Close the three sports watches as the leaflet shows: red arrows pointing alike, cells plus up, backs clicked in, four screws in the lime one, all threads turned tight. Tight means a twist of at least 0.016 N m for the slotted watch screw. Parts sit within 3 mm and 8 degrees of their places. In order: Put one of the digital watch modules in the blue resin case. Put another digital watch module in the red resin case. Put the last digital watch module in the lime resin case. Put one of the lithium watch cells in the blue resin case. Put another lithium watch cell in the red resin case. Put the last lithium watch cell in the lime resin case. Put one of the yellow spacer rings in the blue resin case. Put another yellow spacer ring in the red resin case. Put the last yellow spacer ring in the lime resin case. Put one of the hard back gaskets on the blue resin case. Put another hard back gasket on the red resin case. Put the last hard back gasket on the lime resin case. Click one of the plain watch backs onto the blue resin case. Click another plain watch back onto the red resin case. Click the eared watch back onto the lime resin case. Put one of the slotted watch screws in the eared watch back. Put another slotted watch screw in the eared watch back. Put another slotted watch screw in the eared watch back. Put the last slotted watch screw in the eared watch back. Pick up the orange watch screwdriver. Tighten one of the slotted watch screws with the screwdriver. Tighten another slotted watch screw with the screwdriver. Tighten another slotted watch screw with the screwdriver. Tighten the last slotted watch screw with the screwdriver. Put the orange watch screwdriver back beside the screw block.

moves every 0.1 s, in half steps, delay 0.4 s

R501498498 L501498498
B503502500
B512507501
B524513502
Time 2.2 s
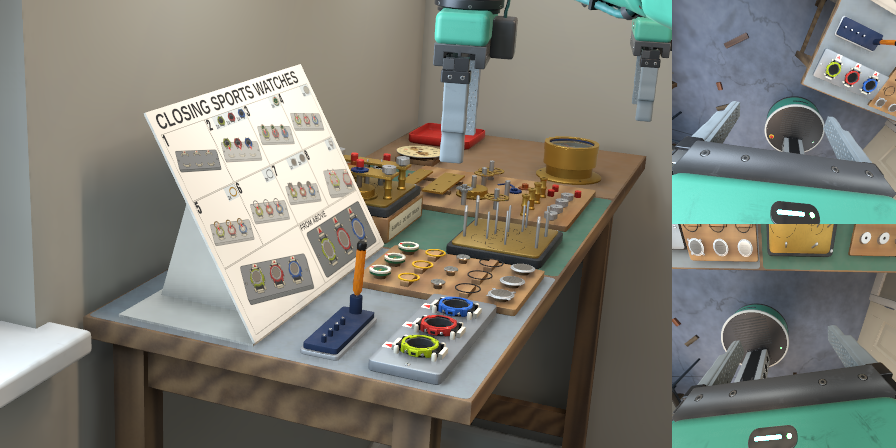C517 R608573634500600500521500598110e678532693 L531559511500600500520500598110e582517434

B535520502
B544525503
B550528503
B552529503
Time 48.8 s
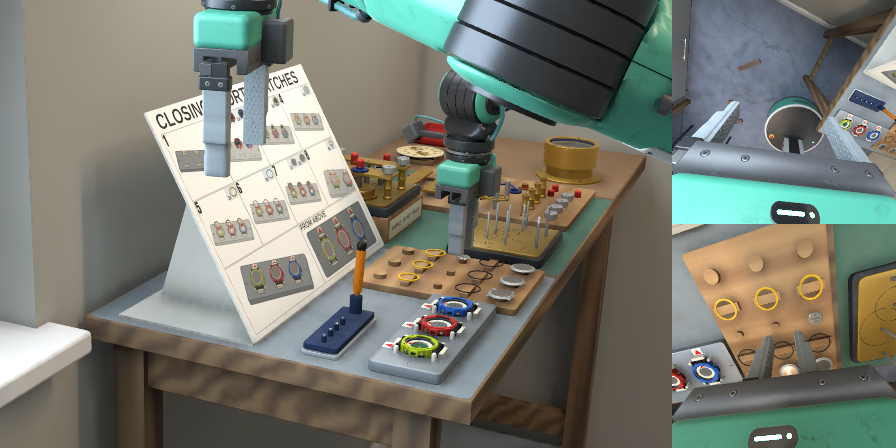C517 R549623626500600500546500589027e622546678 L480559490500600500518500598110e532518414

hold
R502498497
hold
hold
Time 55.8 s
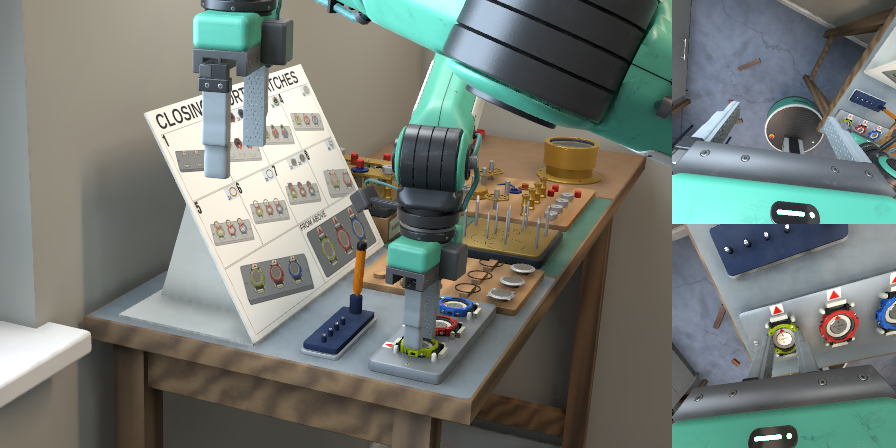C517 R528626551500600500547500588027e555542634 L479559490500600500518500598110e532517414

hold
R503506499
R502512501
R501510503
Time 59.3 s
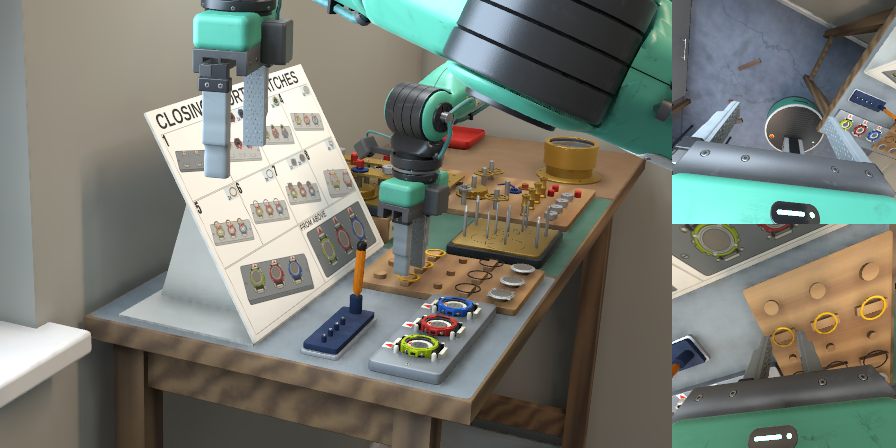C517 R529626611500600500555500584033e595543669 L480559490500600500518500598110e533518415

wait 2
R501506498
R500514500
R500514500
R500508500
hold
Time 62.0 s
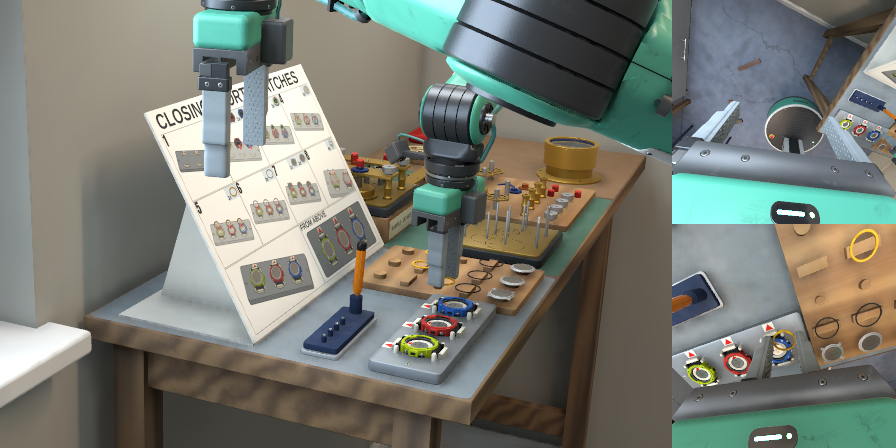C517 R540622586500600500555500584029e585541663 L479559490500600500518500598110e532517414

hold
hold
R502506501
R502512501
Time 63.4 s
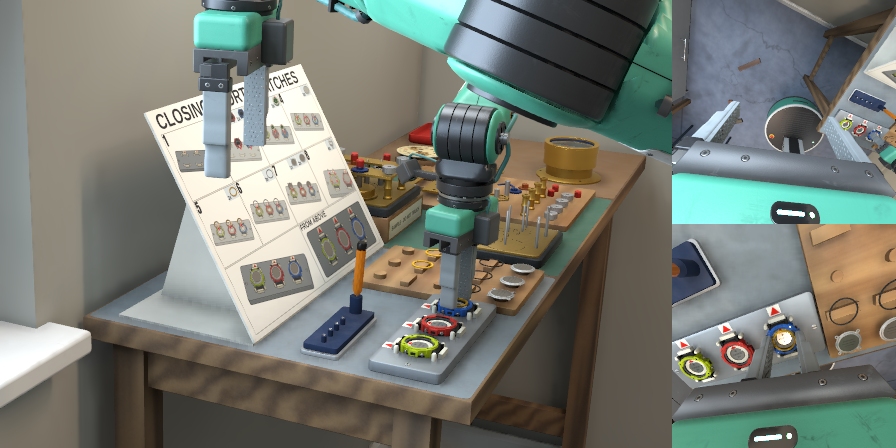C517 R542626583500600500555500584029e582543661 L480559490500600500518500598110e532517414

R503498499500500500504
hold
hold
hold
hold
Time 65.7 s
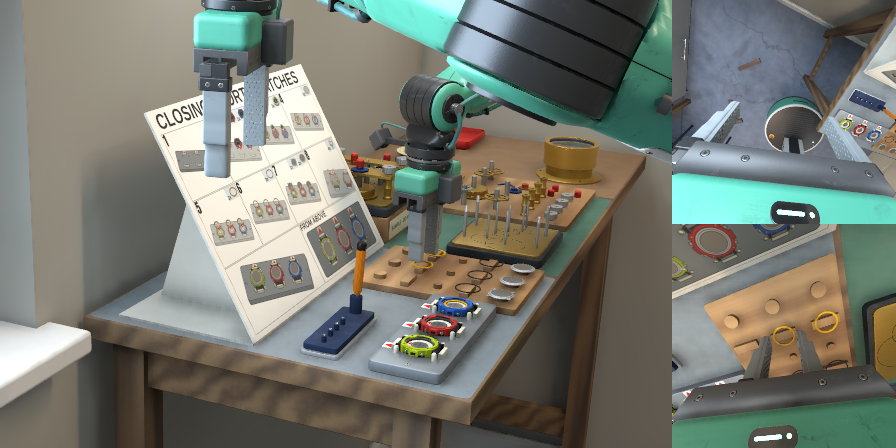C517 R535626624500600500555500584033e608546675 L479559490500600500518500598110e532517414

R501510498502500501500
R501512498
R501508498
hold
R503500499500500500494
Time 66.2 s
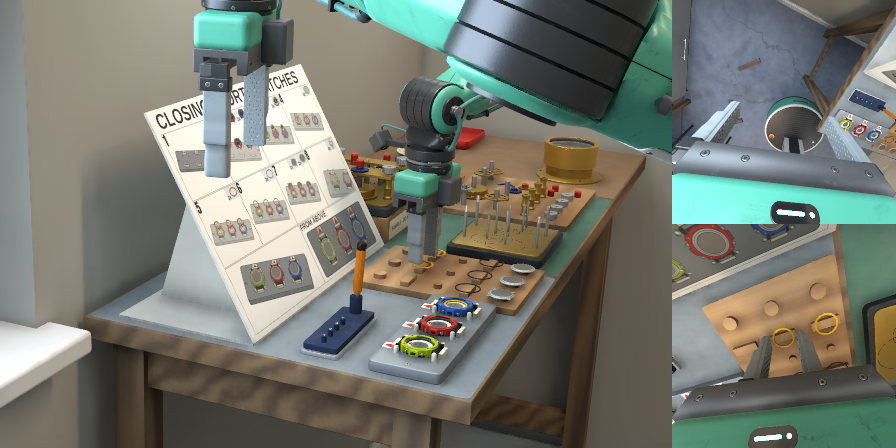C517 R535627624500600500555500584033e608546675 L480559490500600500518500598110e532517414

hold
hold
hold
hold
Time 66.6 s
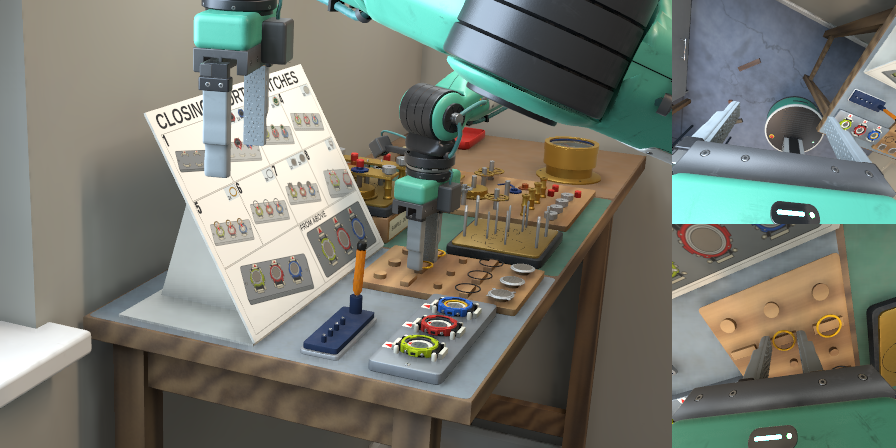C517 R535629624500600500555500584033e607547675 L480559490500600500518500598110e532517414

R501500498500500500497
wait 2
R502484494e495490497
R503468485e495484497
R502464455e477482491
R501470423
R501482403
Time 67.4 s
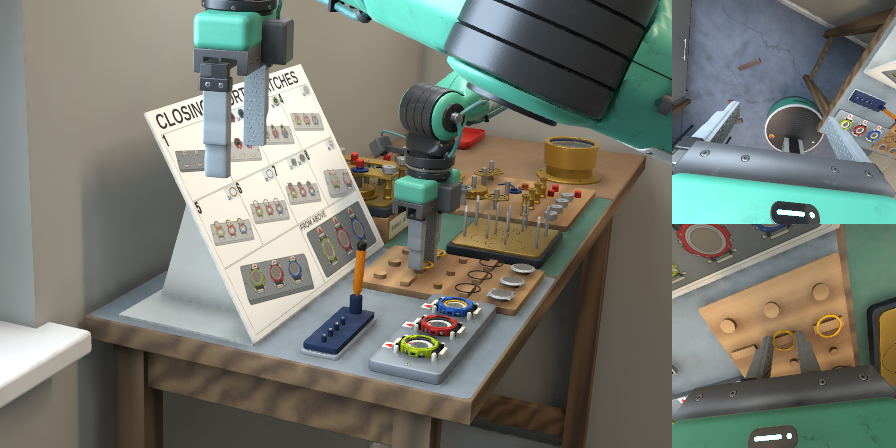C517 R535629624500600500555500584029e607546674 L480559490500600500518500598110e532517415

R501494396
R501498392
R503498393e418490456
R503498393e415488447
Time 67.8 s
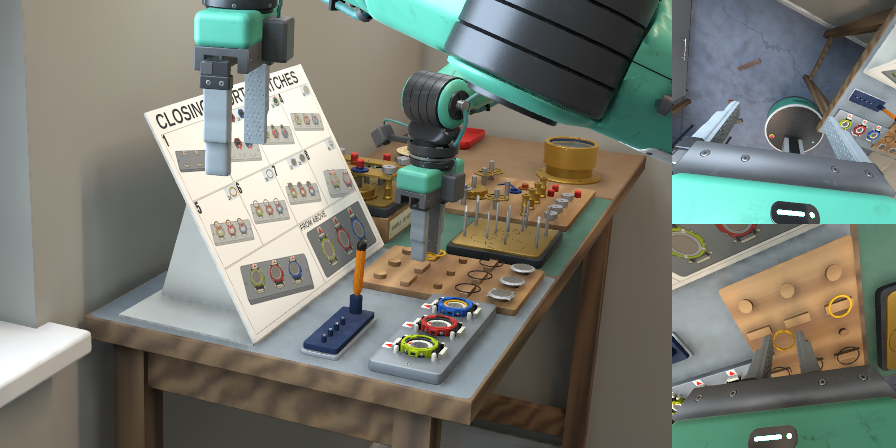C517 R535622609500600500555500584029e599543671 L480559490500600500518500598110e532517414

R502498395e419490445
R502500402
R500502418
R502510443
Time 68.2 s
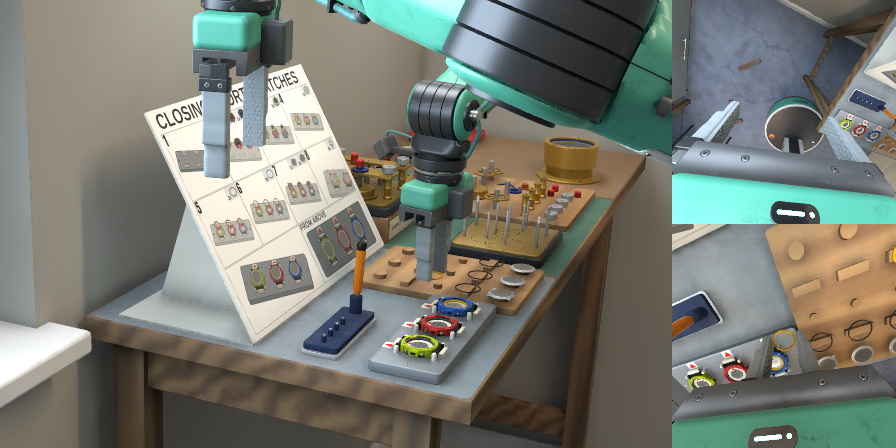C517 R535622589500600501555499584029e582541661 L479559490500600500518500598110e532517414

R502512465
R504506483
R503502495
hold
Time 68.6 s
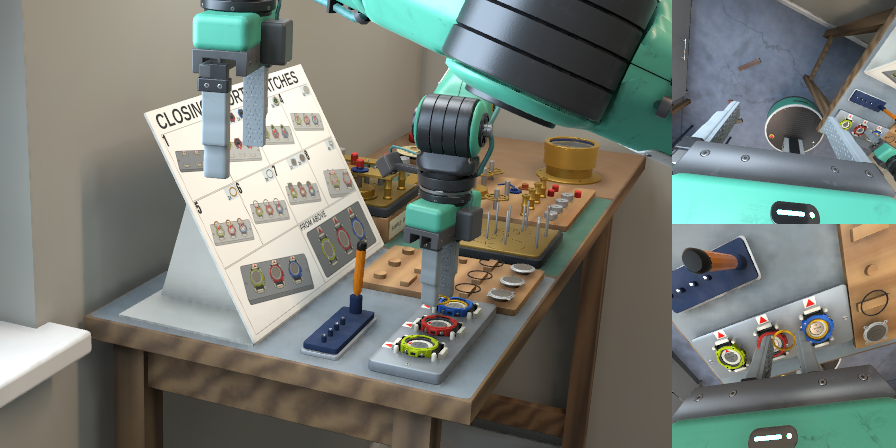C517 R535623569500600501555499584029e569541650 L479559490500600500518500598110e532517414

hold
hold
hold
R502498501
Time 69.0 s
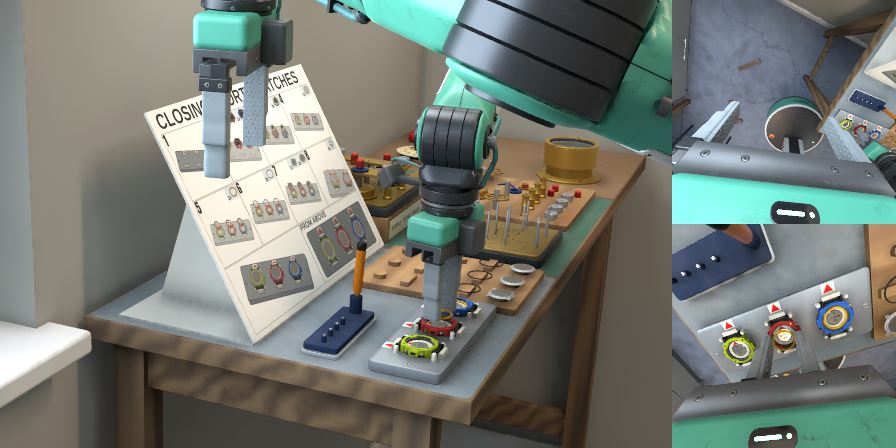C517 R535624567500600500555500584029e567542649 L479559490500600500518500598110e532517414

hold
R502498501
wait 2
R502504501
R503510499
R503512499
R502508501
hold
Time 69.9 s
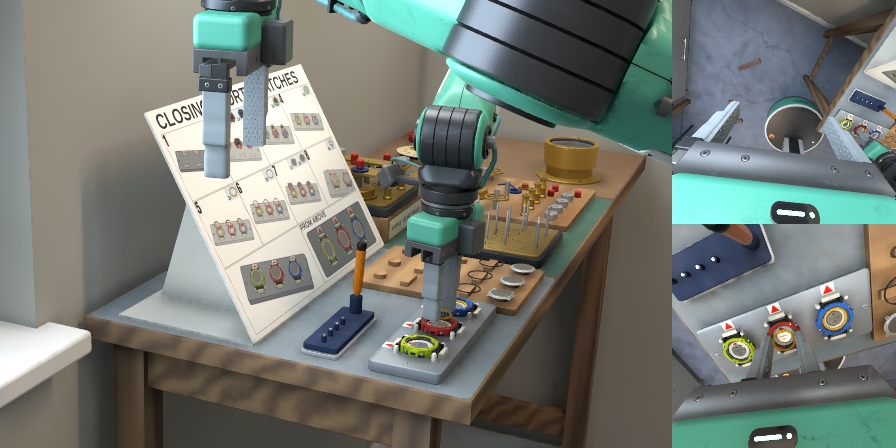C517 R535625567500600500555500584029e567542649 L479559490500600500518500598110e532517414

hold
R503500499500500500504
hold
hold
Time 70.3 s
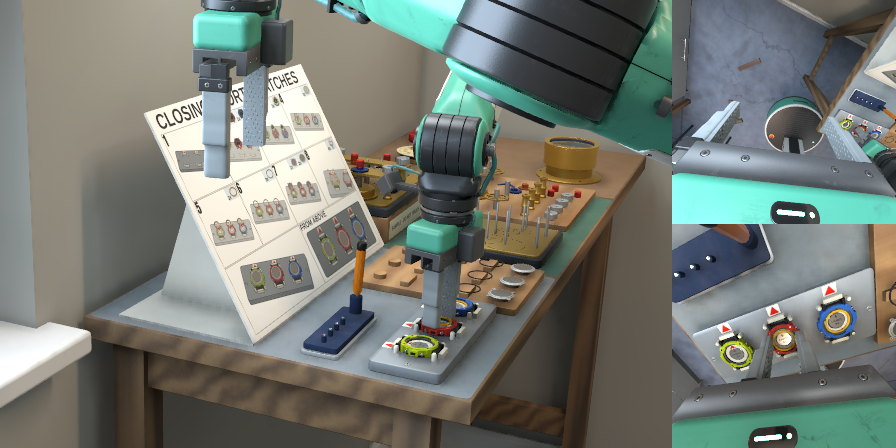C517 R535626567500600500555500584029e567543649 L480559490500600500518500598110e532517414

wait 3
R503488509
R503476524
R504474554e545484540
R509482583e567488555
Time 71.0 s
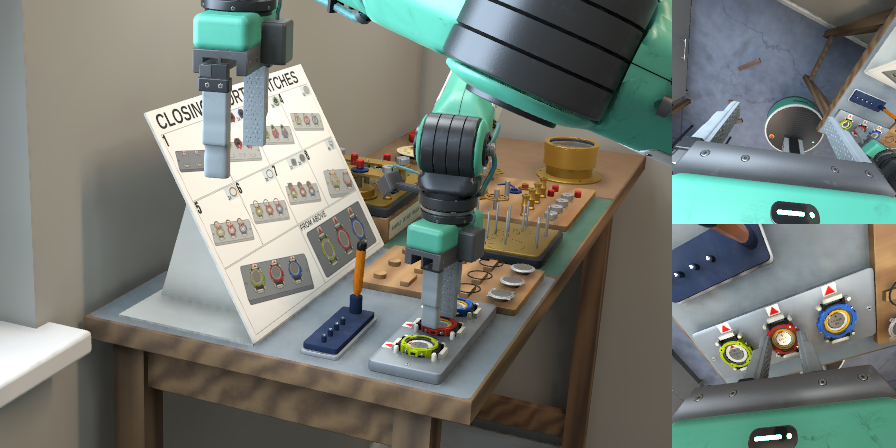C517 R535626567500600500555500584033e567543649 L479559490500600500518500598110e532517414

R511490602
R512496607
R512498607
R510500606
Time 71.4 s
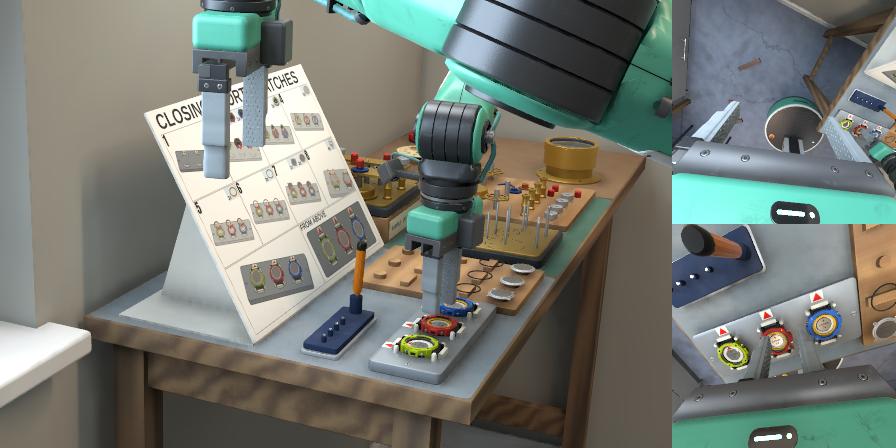C517 R536623575500600500555500584033e576540657 L479559490500600500518500598110e532517414

R510500606e582506539
R510498606e580504532
R511498604e574506526
R511500604
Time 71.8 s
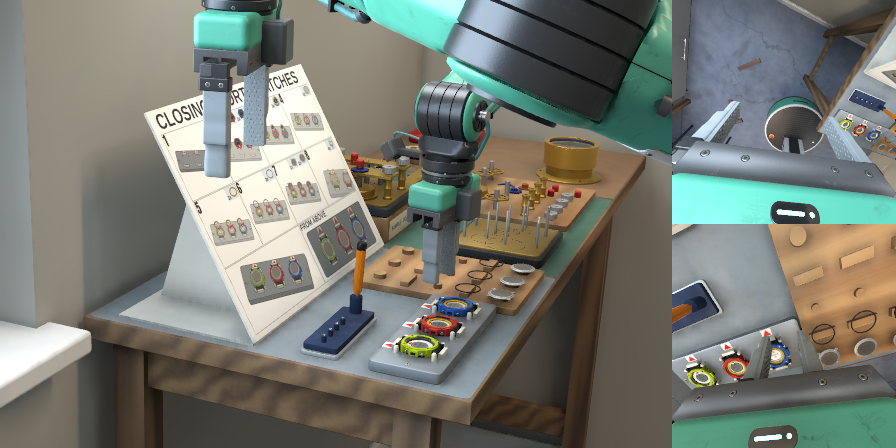C517 R538622601500600500555500584033e596543669 L480559490500600500518500598110e532517414

R509504596
R508510581
R506516552
R504520527
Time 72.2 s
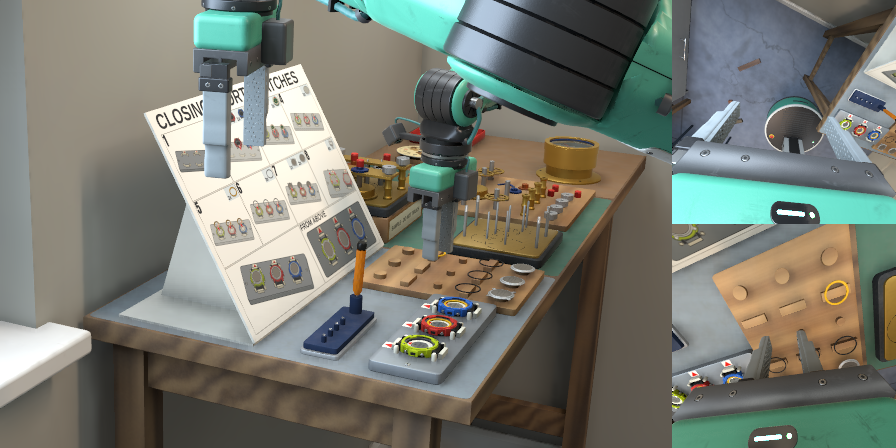C517 R539622621500600500555500584033e613544676 L480559490500600500518500598110e532517414

R502512511
R502502501
hold
hold
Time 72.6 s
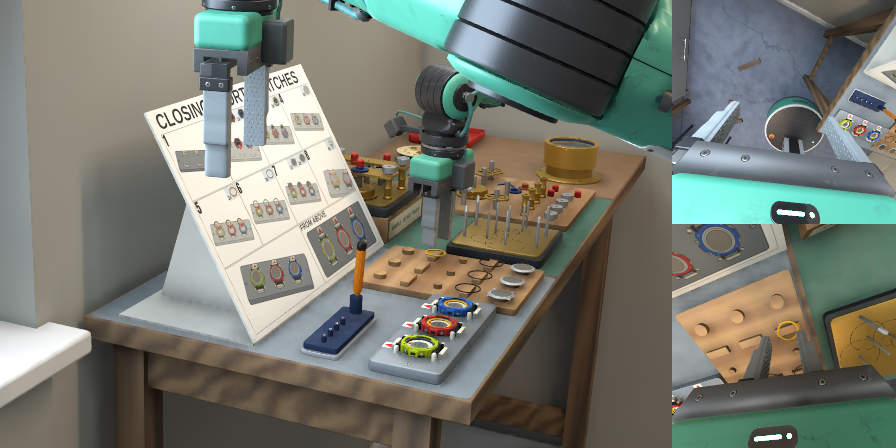C517 R540626637500600500555500584033e620547678 L480559490500600500518500598110e532517414

hold
hold
hold
R501496496
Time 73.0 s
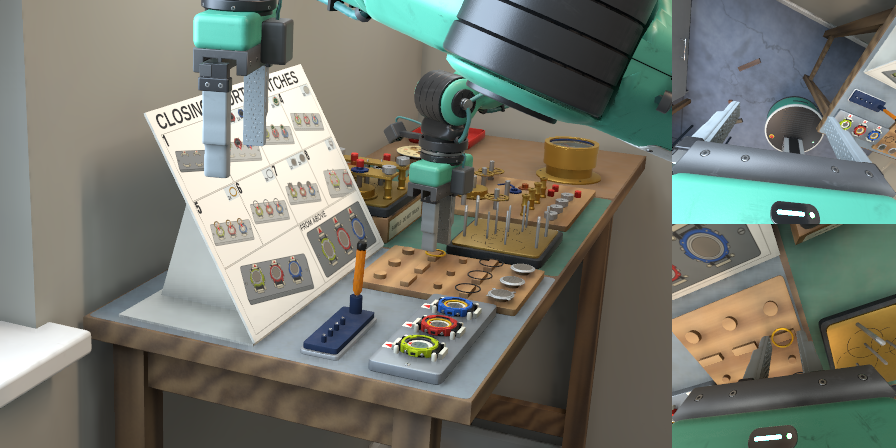C517 R541626637500600500555500584033e621547678 L480559490500600500518500598110e532517414

hold
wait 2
R501506498
R501514498
R501512498
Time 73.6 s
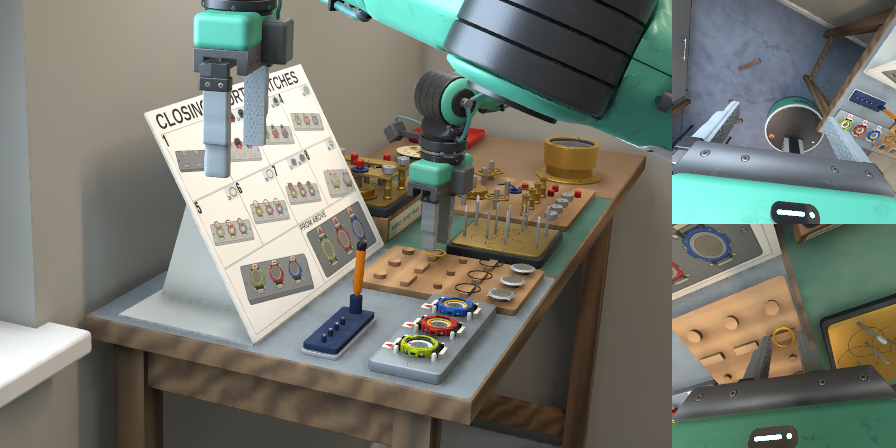C517 R540626637500600500555500584033e620547678 L480559490500600500518500598110e532517414

R501508498
hold
hold
R503500499500500500494
hold
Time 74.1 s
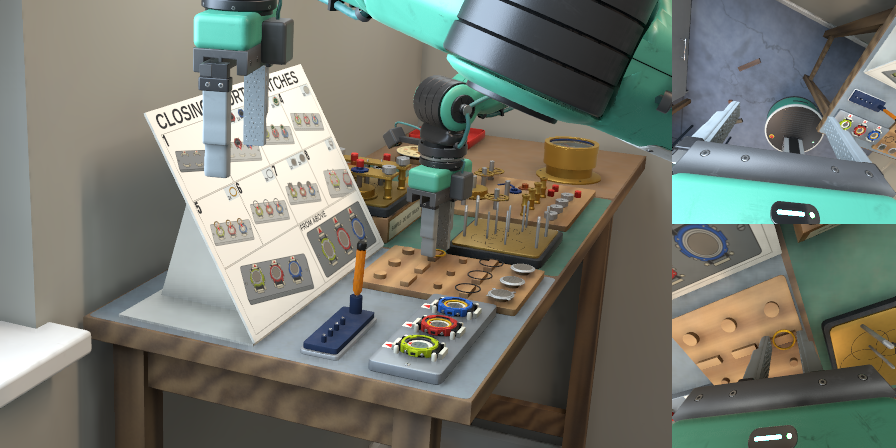C517 R540629637500600500555500584033e620548678 L479559490500600500518500598110e532517414

hold
hold
R501500498502500501497
hold
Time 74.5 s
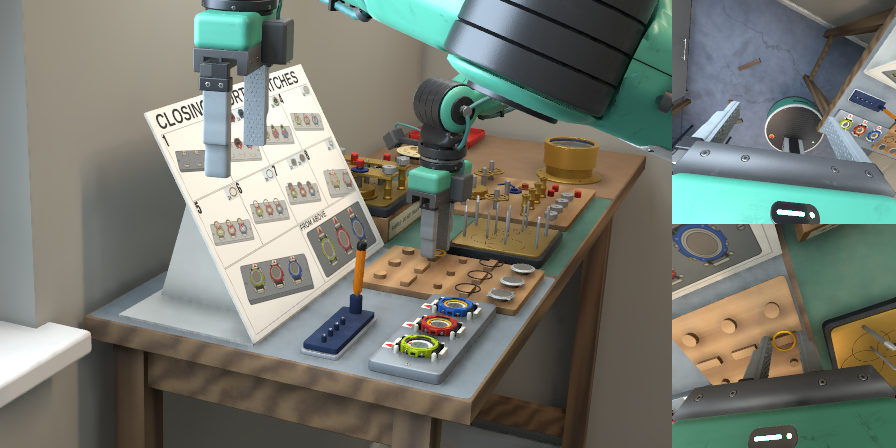C517 R540629637500600500555500584029e620548678 L480559490500600500518500598110e532517414

hold
R501484491
R497468479
R493464447
R490472416500500500500e444476486
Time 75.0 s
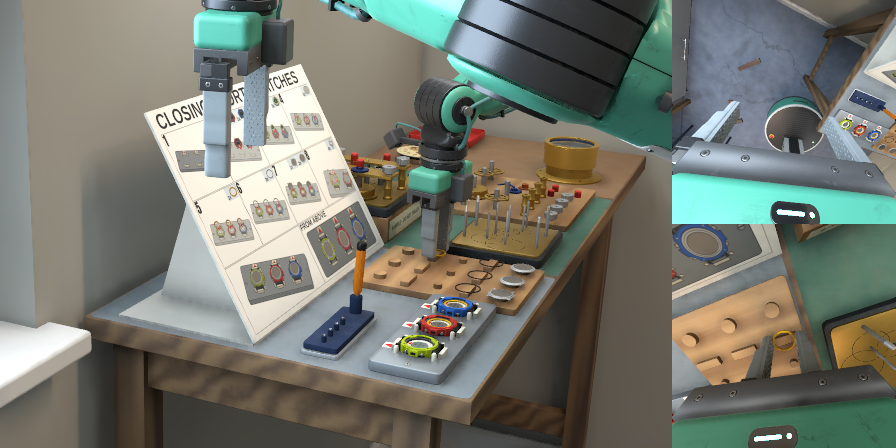C517 R540629637499600501555500584029e620548678 L480559490500600500518500598110e532517414

R485482395
R485490388
R486496386
R485500388e403490458
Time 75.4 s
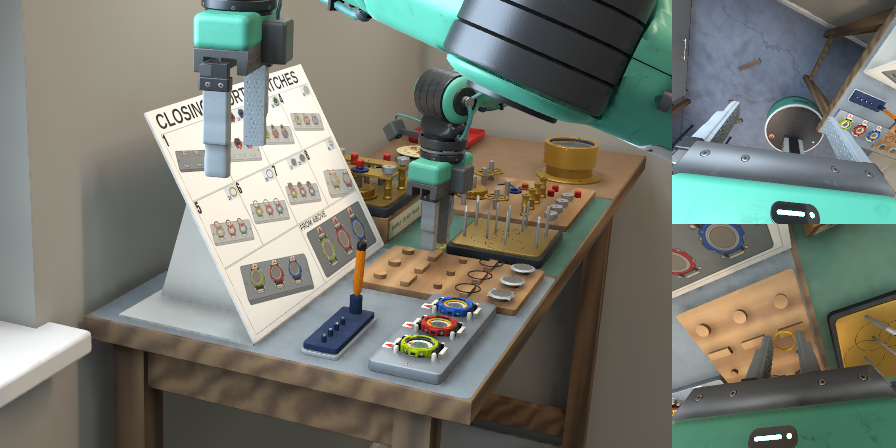C517 R539623626499600500555500584029e614545676 L480559490500600500518500598110e532517414

R485498388e403488451
R486498386e403488443
R485498388
R485498388
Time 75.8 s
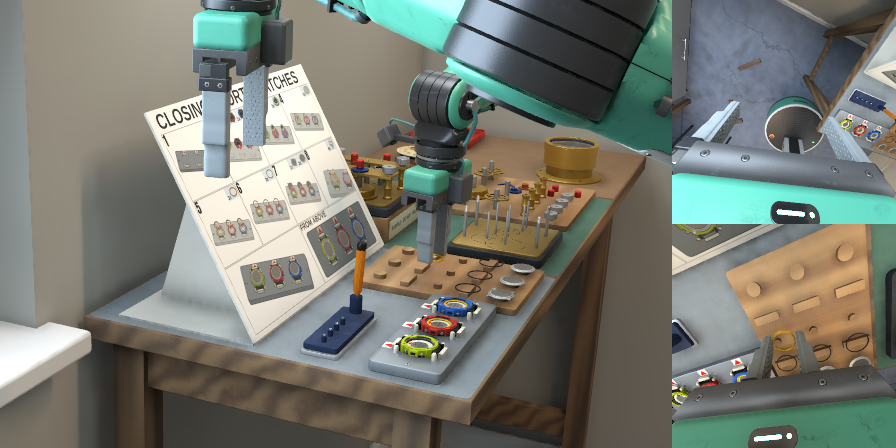C517 R536622605500600501555499584029e595542669 L479559490500600500518500598110e532517414

R485500388
R485500391e418498422
R487500399
R489502413
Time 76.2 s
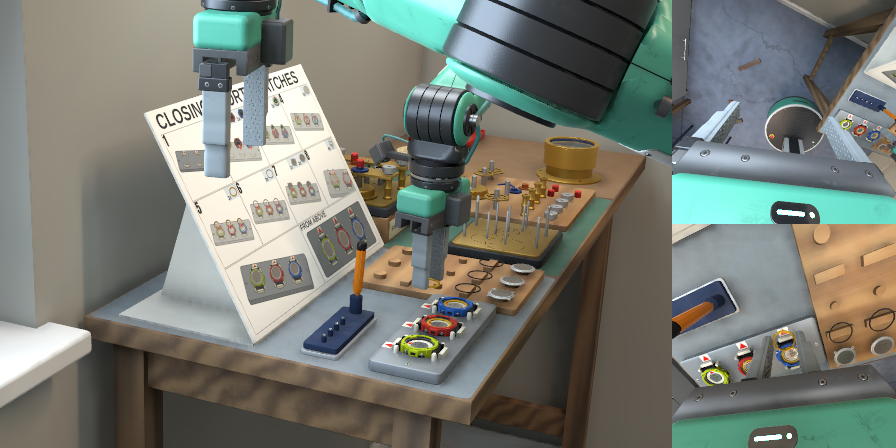C517 R532622578500600501555499584029e574540655 L479559490500600500518500598110e532517414

R494508435
R495510461497500501500
R498506482
hold
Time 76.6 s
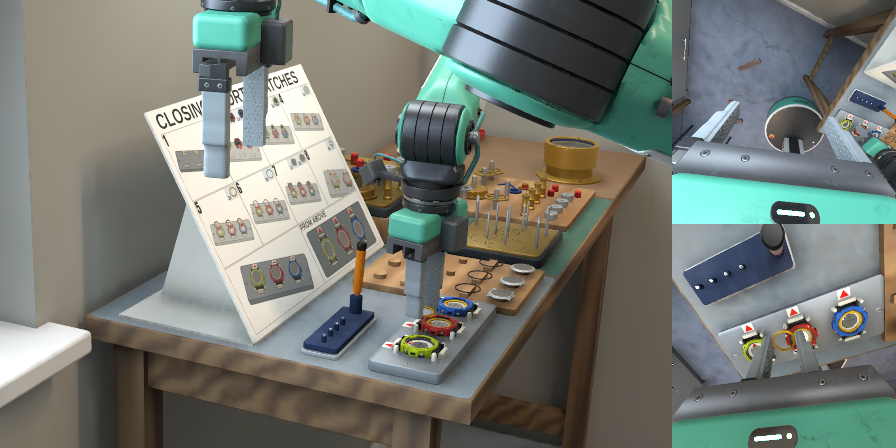C517 R529622558500600501555499584029e559540639 L479559490500600500518500598110e532517414

hold
hold
hold
hold
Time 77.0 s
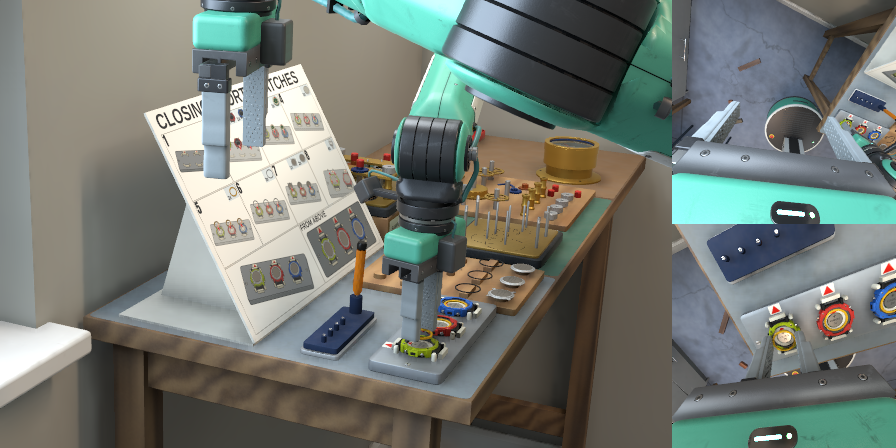C517 R528624551500600500555500584029e556542634 L479559490500600500518500598110e532517414

R503500502
R502500504
hold
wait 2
R503504499
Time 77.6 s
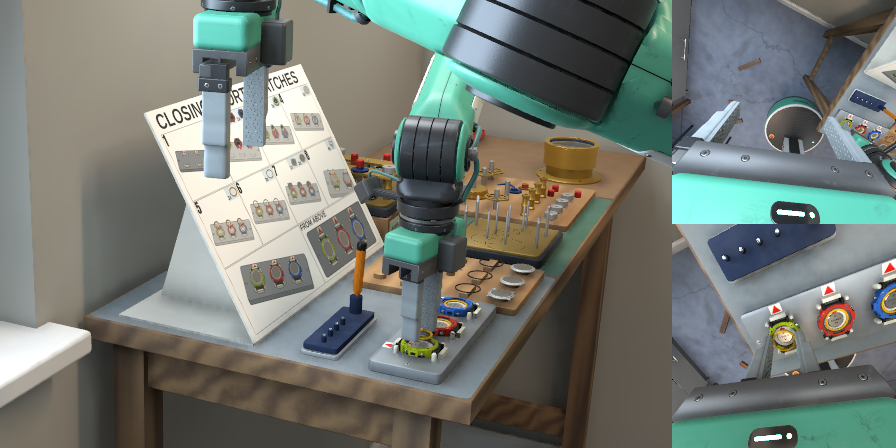C517 R528624551500600500555500584029e556542635 L479559490500600500518500598110e532517414

R503510499
R503512499
R503508499
hold
hold
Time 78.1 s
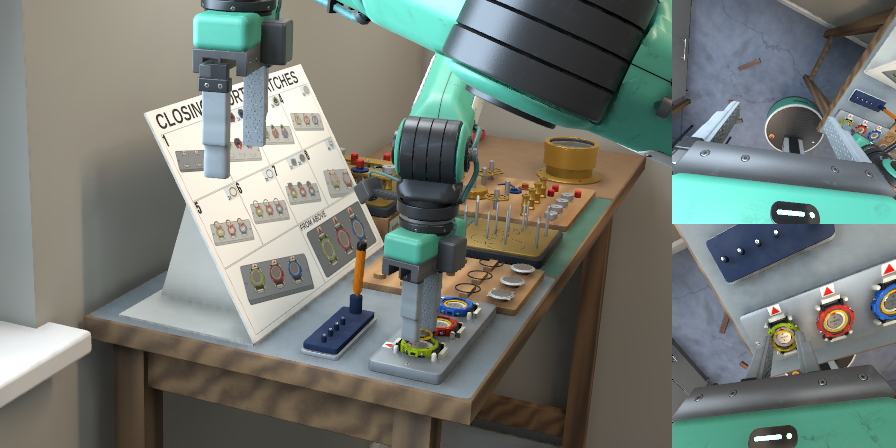C517 R528625551500600500555500584029e556543635 L479559490500600500518500598110e532517414

R503502499500500500504
hold
hold
hold
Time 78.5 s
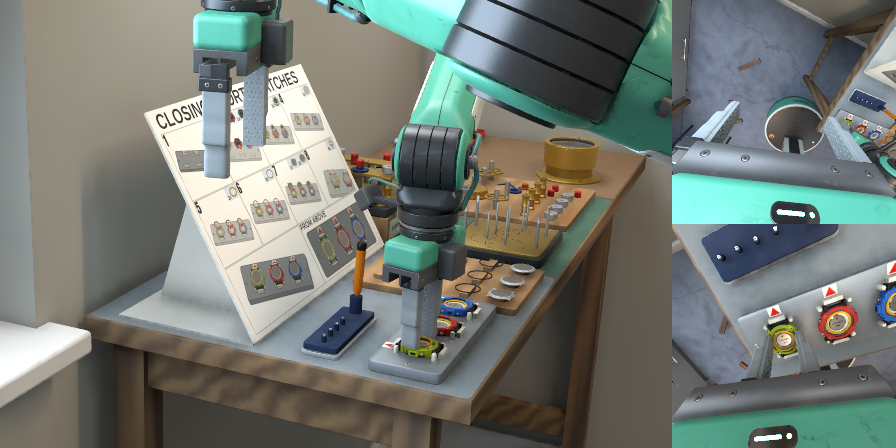C517 R528626551500600500555500584029e555543635 L480559490500600500518500598110e532517414

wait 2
R506488509
R510476521
R522474546e534480543
R531482572500500500505
